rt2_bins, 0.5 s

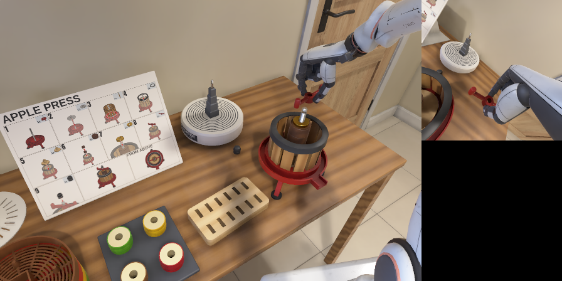R 676 -109 181, 0 0 -100, 88 47 0, 13, tips 21 40 176, 23 86 178, 10 63 90, -14 60 80, -31 59 72. Base. Camera -38 317 711, 72 -11 -69, -15 -99 0

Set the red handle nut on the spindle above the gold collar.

0 63 186 196 128 128 163 255 128 128 128 128 128 128 128 128 128 128 128 128 128 129 127 128 128 128
